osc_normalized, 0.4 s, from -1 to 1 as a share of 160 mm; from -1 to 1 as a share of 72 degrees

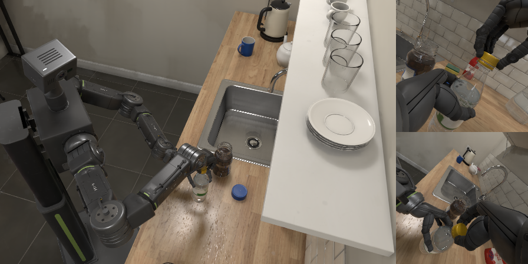R 430 -356 215, 0 1 -100, 89 45 0, 23, tips 7 22 104, 19 55 105, 4 60 106, -10 50 102, -23 53 92. L 429 -359 120, -9 -94 -34, -100 10 0, 53, tips 13 -10 105, 18 -77 107, 4 -76 106, -10 -76 102, -23 -73 92. Camera 60 -933 1184, 34 57 -75, 88 -48 4

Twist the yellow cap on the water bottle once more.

[-0.003, -0.002, -0.004, -0.001, 0.004, -0.069, 0.82, 0.007, 0.001, -0.002, 0.000, 0.000, 0.000, 0.000, 0.000, 0.000, -0.003, 0.007, -0.001, 0.000, 0.000, 0.000, 0.000, 0.000, 0.000, 0.000, 0.000, 0.000, 0.06, 0.000, 0.000, 0.000, 0.000, 0.000, 0.000, 0.000, 0.000, 0.000, 0.000, 0.000, 0.000, 0.000, 0.000, 0.000]
